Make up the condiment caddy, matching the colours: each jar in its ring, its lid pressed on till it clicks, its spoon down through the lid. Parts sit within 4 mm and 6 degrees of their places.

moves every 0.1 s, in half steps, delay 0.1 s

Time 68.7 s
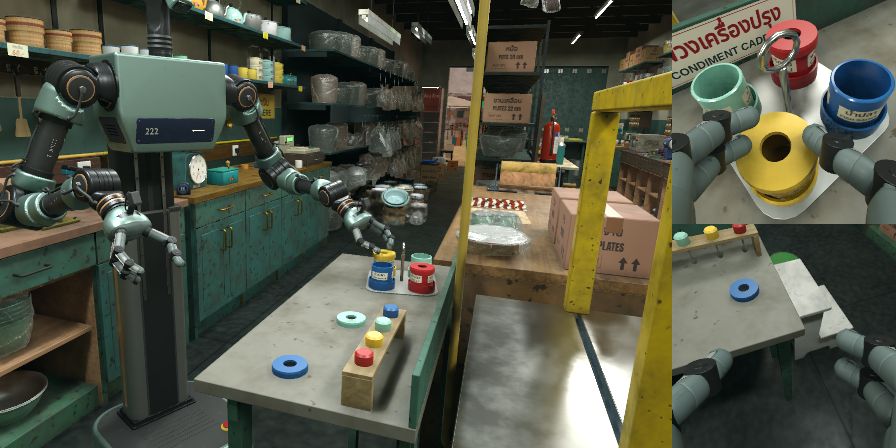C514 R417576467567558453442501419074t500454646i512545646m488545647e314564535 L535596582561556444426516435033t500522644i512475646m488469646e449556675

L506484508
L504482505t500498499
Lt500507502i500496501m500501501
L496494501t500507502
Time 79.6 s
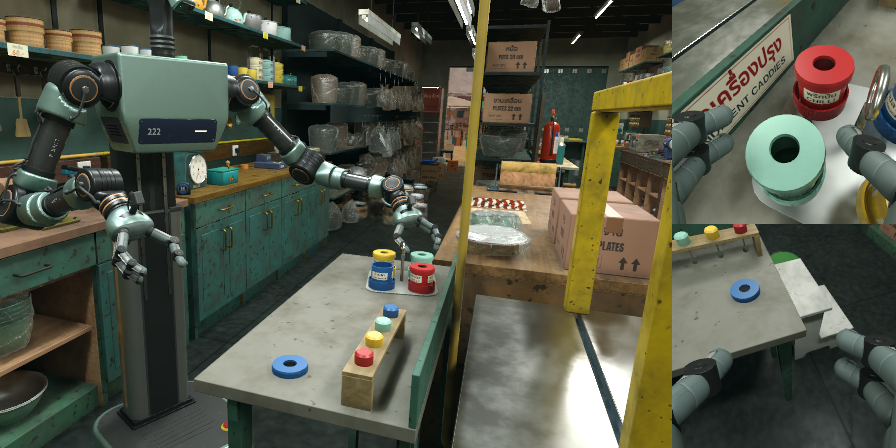C514 R418576467567558453442500419074t500454646i512545646m488545647e314564535 L563594581527556421404515477074t500547645i512456646m488455647e476548660

Lt500488500i500512500m500511499
Lt500488500i500512500m500512500
Lt500488500i500512500m500512500
Lt500489500i500510500m500511500
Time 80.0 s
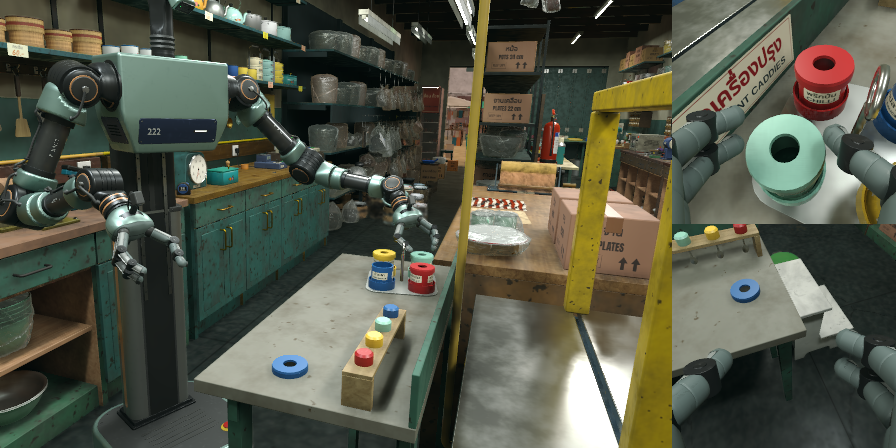C514 R418576467567558453442500419074t500454646i512545646m488545647e314564535 L563594581527556421404515477053t500536645i512466646m488465647e476548660

Lt500493499i500506499m500505499
Lt500498500i500502500m500502500
Lt500495499i500504499m500504499
Lt500486496i500510498m500511498
Lt500498500i500501500m500501500
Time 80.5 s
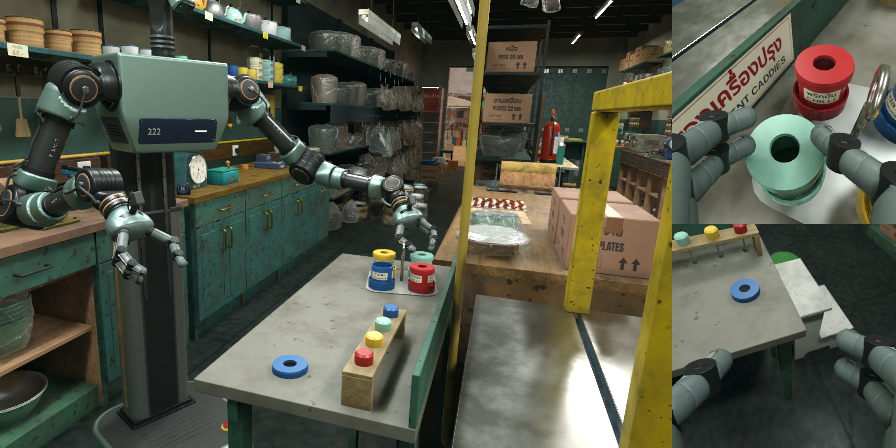C514 R418576467567558453442500419074t500454646i512545646m488545647e314564535 L563594581527556421404515477038t500527645i512473646m488472646e476548660

L498498501t500492498i500507499m500506499
L498504501497500500500t500507503i500496502m500497502
L498514501t500506502
L497522503
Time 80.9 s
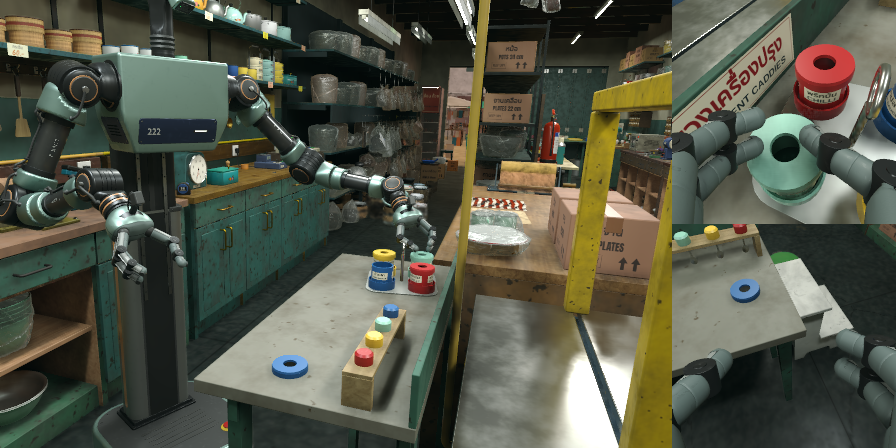C514 R418576467567558453442500419074t500454646i512545646m488545647e314564535 L563594581527555421404515477024t500520644i512479645m488478645e476548659

L495530504i500498500m500498500
L493540503502502499500
L492550506504502499500m500497501
L496552508505500506500t500504501
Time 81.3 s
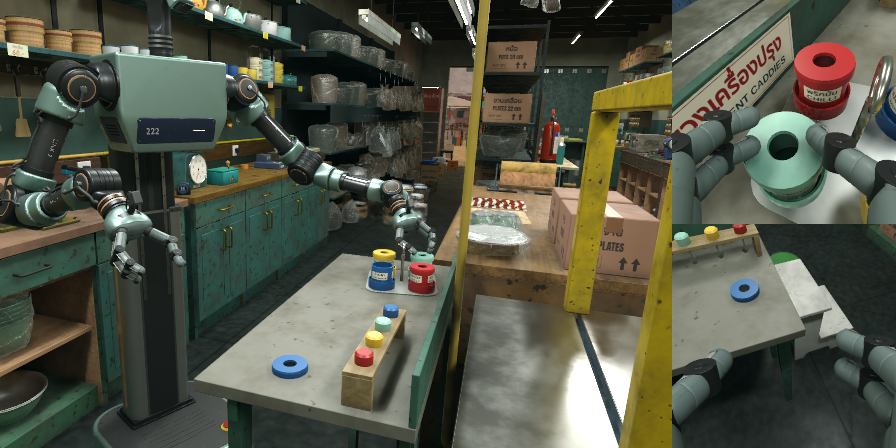C514 R417576467567557453442500419074t500454646i512545646m488545647e314564535 L563596581529552420404517477032t500524645i512475647m488475645e476549657

L499548508503496513500
L502532506503498510500t500507502m500501502
L502514506505500506500t500508502
L504498505t500508502m500501502
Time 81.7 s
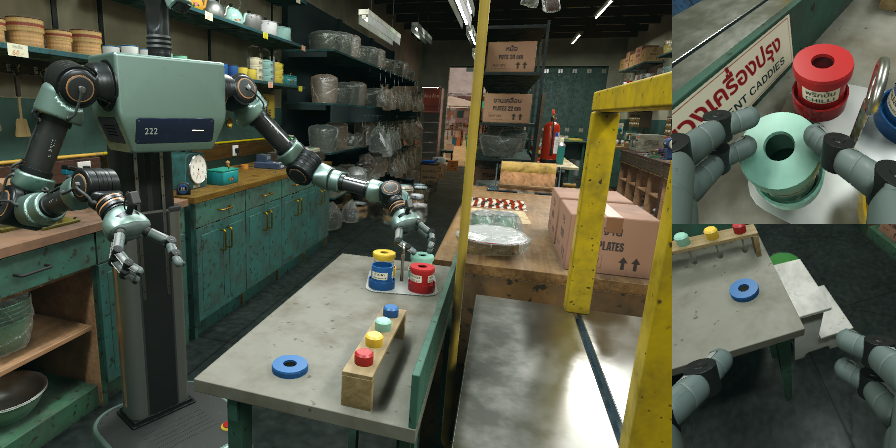C514 R417576467567557453442501419074t500454646i512545646m488545647e314564535 L563596580529552420404517476032t500523644i512475646m488473645e475549657

L501484502504500505500
L500482500
Lt500499500
Lt500497499m500500499
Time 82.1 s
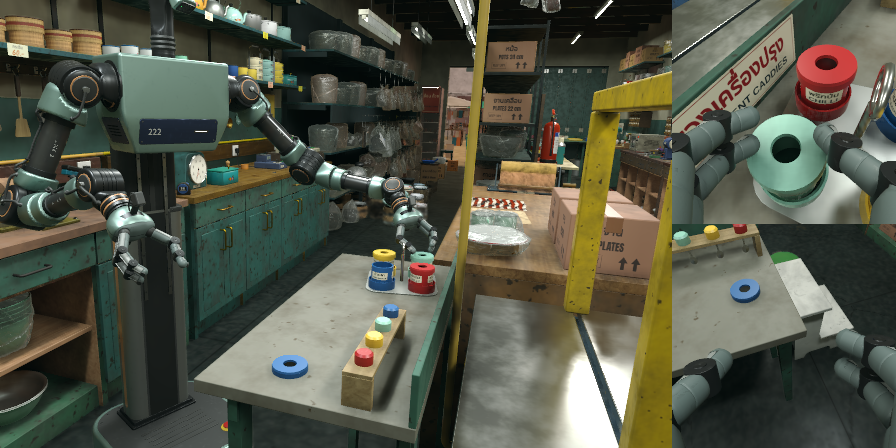C514 R419576467567558453442500419074t500454646i512545646m488545647e314564534 L564594581528555421404515477039t500531646i512475646m488474647e476548659

L496496501t500496499
hold
hold
R519508495498498501500t500492500i500509500m500509500 L495470509t500508500i500491500m500491500
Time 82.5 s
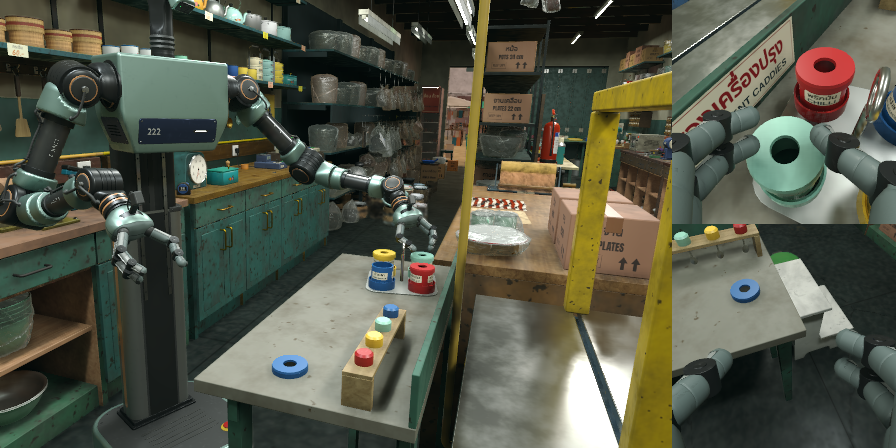C514 R418576467567558453442500419074t500454646i512545646m488545647e314564534 L563593581528555421404515477036t500527645i512475646m488475647e476548660

R542516489497496500500t500485500i500516500m500516500 L488440517500498500500t500517500i500483500m500483500
R564524484496494501500m500514500 L483414514500492503500t500519500i500481500m500481500
R579530480496494501500 L476400502497486505500
R588532478494494502500 L454402488498480507500
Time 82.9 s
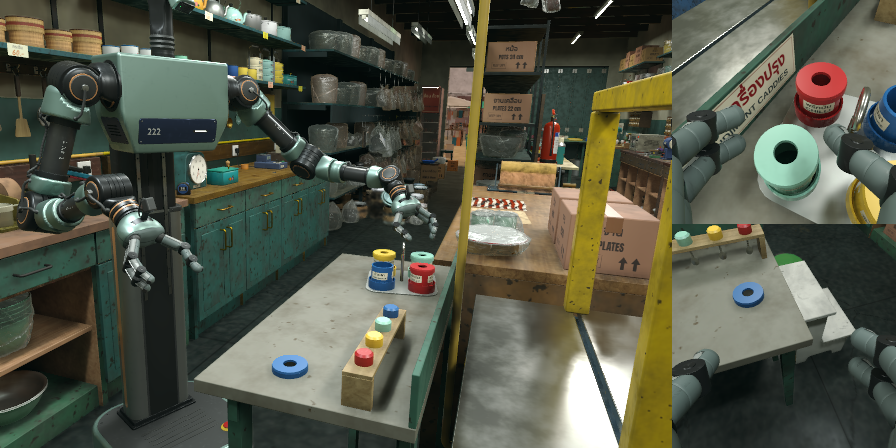C514 R426579465568557453444499417099t500441646i512558647m488558647e326568538 L562583583529555422404514474063t500541646i512461647m488461647e476544668

R588532478494492502500 L433420477498478507500m500497500
R588534478494492502500 L408446466496480508500
R585534478496494501500 L395476462496482508500
R585534478496494501500 L389500461496480508500
